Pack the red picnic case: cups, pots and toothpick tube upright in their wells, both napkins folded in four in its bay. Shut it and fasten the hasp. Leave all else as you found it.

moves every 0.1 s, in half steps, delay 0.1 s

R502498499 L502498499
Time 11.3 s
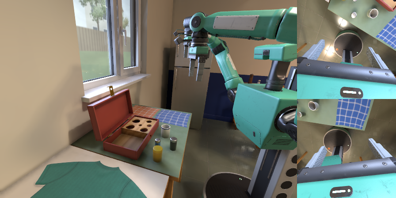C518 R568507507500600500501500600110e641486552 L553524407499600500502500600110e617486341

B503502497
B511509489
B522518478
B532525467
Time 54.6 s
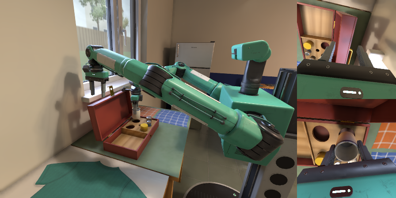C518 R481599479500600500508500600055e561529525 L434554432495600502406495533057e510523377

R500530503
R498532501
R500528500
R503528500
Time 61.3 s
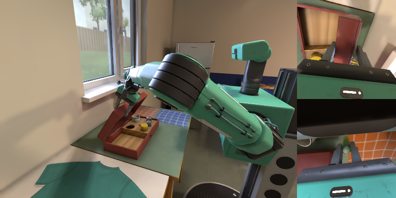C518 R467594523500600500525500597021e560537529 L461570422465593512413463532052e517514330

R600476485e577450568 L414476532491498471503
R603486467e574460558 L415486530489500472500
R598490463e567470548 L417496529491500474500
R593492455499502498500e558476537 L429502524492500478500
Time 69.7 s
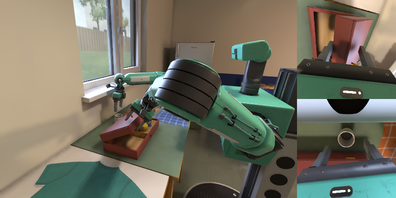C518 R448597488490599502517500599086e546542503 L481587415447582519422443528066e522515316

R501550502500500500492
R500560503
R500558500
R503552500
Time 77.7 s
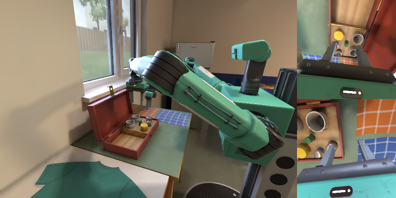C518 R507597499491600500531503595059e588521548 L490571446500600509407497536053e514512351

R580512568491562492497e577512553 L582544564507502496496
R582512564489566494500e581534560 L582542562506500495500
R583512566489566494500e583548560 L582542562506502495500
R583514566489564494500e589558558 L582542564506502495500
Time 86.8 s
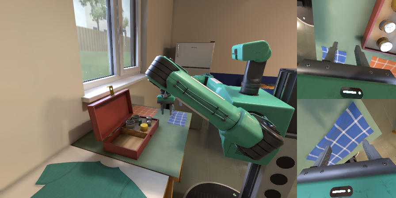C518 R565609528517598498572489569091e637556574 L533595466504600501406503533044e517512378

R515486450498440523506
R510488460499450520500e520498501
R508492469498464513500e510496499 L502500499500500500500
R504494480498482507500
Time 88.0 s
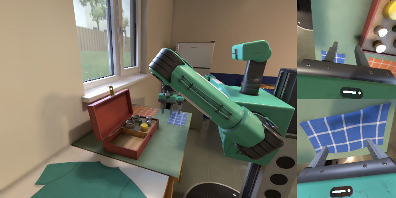C518 R567615517500600500532500595099e640558574 L532594464500600500406500534044e518510377

R494558500500496500500
R497540500
R499528498
R500522497e494500500
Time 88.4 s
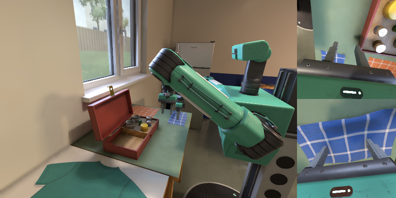C518 R566626518500600500530500595099e638561574 L533594464500600500406500534044e518510377

R503512497
hold
R502506499
hold
R502506499502500499490
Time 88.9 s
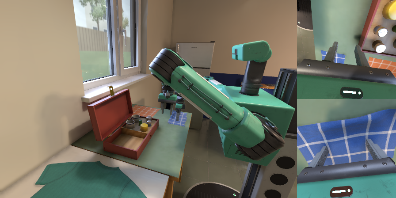C518 R566627518500600499530501595099e638561574 L533593464500600500406500534044e518510377

R503506497502500499490
R504506499502500499490
R504506499502500499490
R506506498502500499490
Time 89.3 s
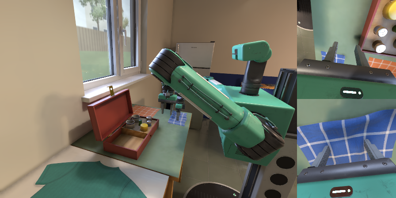C518 R566627517500600500530501595080e639561574 L532594464500600500406500534044e518510377

R506506498502500499490
R506506498502500499490
R506506498502500499490
R506506498502500499490
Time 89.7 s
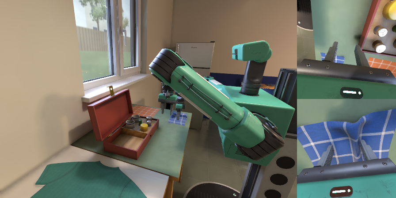C518 R566627517499600500530501595061e639561574 L533594464500600500406500534044e518510377

R507506499502500499490
R507506499502500499490
R504506499502500499490
R504506499502500499490
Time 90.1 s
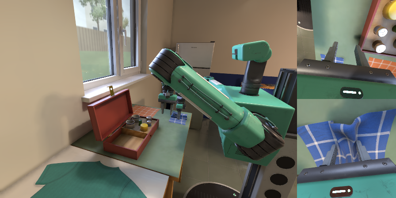C518 R567627517499600500530501595041e639561574 L533594464500600500406500534044e518510377

R502506499502500499490
R502506499502500499490
R503506500502500499490
R503506500502500499490
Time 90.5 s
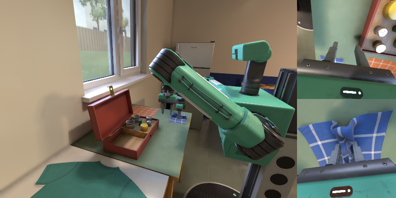C518 R567627517499600500530500595022e639561574 L533593464500600500406500534044e518510377

R503506500502500499490
R502506499502500499490
R503506500500500500493
R503506500500500500494
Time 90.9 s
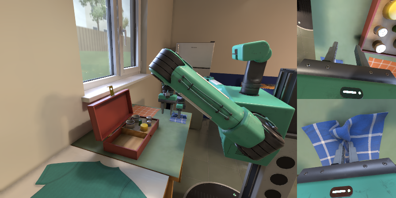C518 R567627517500600500530500595005e639561574 L533593464500600500406500534044e518510377

hold
hold
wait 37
R503502497
R503486497
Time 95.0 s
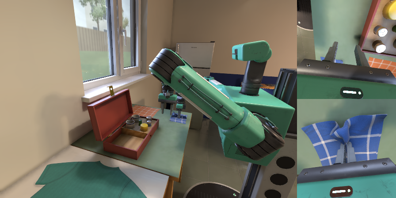C518 R567627517499600500530500595005e639561574 L533593464500600500406500534044e518510377

R502466499
R500454497
R502456496
R502474496
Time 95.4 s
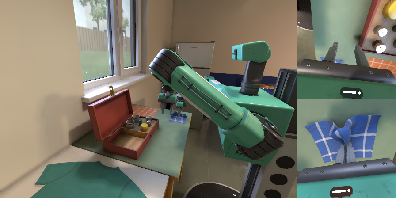C518 R567620517500600500530500595004e640560574 L533593464500600500406500534044e518510377

hold
hold
R502498499
hold
R499482496 L497498481
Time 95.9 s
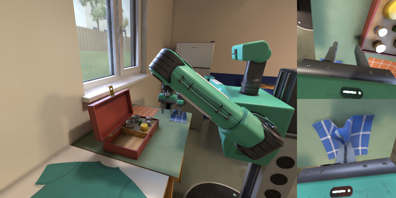C518 R567618517500600500530500595004e640559574 L532593464500600500406500534044e518510377

R493456492 L491496453
R488428486e479472497 L483494422
R486406480e472460495 L479494399
R482396476e465454493 L477494388
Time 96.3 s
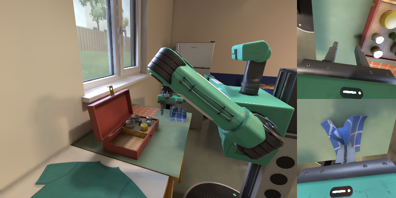C518 R565607516500600500530500595004e636554573 L530593453500600500406500534044e516509362

R478396474499500498500e457452490 L476494386
R464406467497508500500e446450486 L476494389
R448422455498520504500e429446479 L476494389
R434444441500532506500e417448474 L477496388
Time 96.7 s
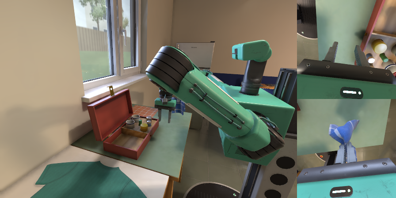C518 R559586510499600499534501594004e625543570 L524592428500600500406500534044e517511336

R421466433498542507500e409452468 L479498386
R416484430497548508500e412458465 L479502386
R416494430495548510500e412464459 L479504386
R417498431497548508500e413468454 L482506387
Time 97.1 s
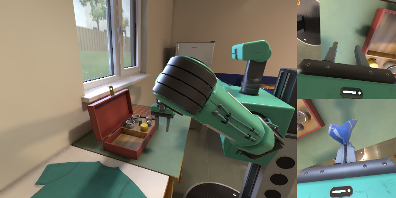C518 R541580496494600499562505578004e605533562 L519592404500600501406500534044e523518310

R414498431497546508500e413470448 L482508387
R414498431495546510500e418474444 L482510387
R416498433495548510500e421476439 L483510388e552582400
R417498434497548508500e423476435 L484510390e555598408
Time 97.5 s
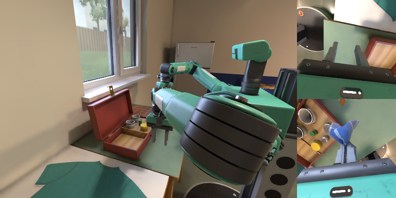C518 R522579481488599499585511552004e587526550 L515595379500600501406500534044e535533286

R416498433497546508500e426478429 L481510389e562594418
R416498433498546510500 L483508401e560578435
R417498434496546511500 L487504424
R417498437495546510500 L491502453
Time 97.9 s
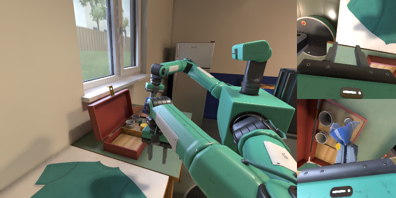C518 R503579466483598502597517519004e572521533 L511597357501600501406500534044e548551270

R418498438495546510500 L497500481
R417498437497548508500 L500498497
R415500438497548508500
R414508442500538516500
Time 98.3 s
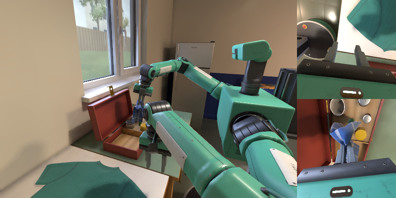C518 R485578452479597506596522483004e558521513 L510598353500600500406500534044e549553269

R411514445505524527500e462504409
R409518449510512539500
R406522455514504544500
R415524462514500541500
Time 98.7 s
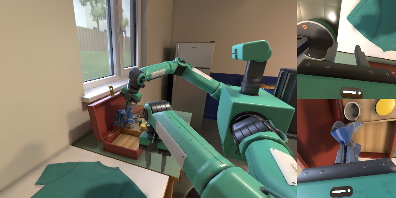C518 R465582439460590515585543469004e551522494 L510598352500600500406500534044e549553269

R436518471510500533500
R462510483507500523500
R485502497
hold
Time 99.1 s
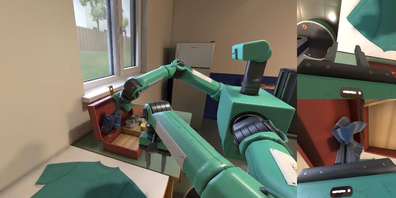C518 R452586433443579521575561473004e548524486 L510598352500600500406500534044e549553269

R501498504501498502500
hold
hold
hold
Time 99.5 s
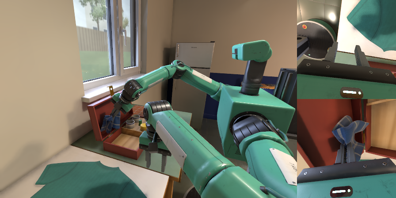C518 R452586434442579521574561474004e548524486 L510597352500600500406500534044e549553269

R504498502
R504498505 L503498503
R504498505
hold
